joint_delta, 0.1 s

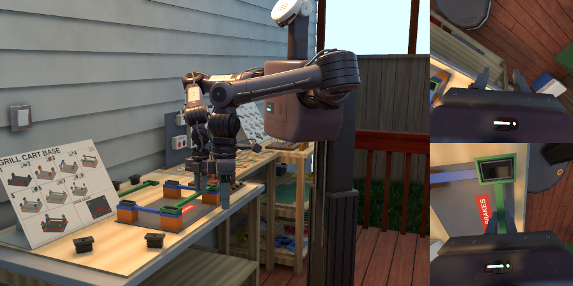R joints 90 45 -113 121 -70 -12 120, 358 -163 89, 0 0 -100, -70 71 0, 15. L joints 117 62 -123 112 -77 8 122, 438 304 195, 0 0 -100, 25 97 0, 52. Torso joints 799. Base. Camera 847 1399 564, -32 -93 -18, -94 33 0

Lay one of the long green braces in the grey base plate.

R495495499492502499496515 B500500500
